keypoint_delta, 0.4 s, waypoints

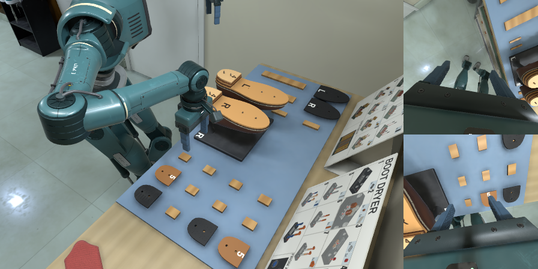R -20 616 618, 1 100 0, -57 1 -82, 78. L 42 506 1201, 1 100 1, 29 0 -96, 92. Base. Camera 786, 0 70 72, 100 0 0

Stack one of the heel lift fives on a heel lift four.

R421597478499500499499499499 L500500500501500496499500505 B500500500
